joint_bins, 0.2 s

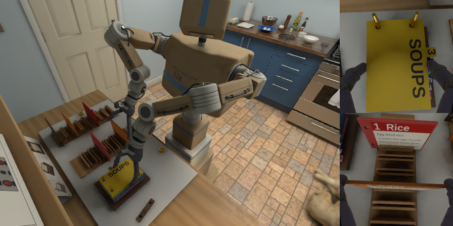R joints 117 3 -129 116 -58 -27 -71, 459 -131 110, 61 0 -79, 1 -100 0, 126, tips 0 -87 139, 0 86 139. L joints 103 -3 -125 69 -51 -7 -104, 579 84 88, 54 -2 -84, 0 -100 2, 98, tips 0 58 146, 0 -56 147. Torso joints 550. Base. Camera 743 479 786, -55 -50 -67, -70 72 4

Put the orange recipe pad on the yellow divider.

128 128 128 128 128 128 128 255 128 133 129 128 123 130 128 128 128 128 128 128 128 168 128 128 128 128 128 128 128 128 128 128
